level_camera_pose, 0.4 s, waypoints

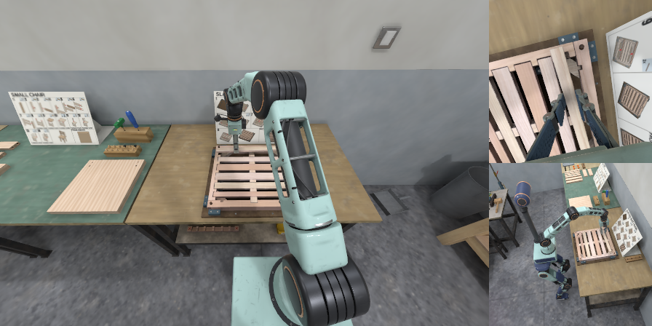R -44 593 629, 0 100 1, -5 -1 100, 25. Base. Head 0 49. Camera 688, 0 75 66, 100 0 0
R489648407500600501495499600025 B500500500 E500500

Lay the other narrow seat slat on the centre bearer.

R490650409501600501499499600016 E500499
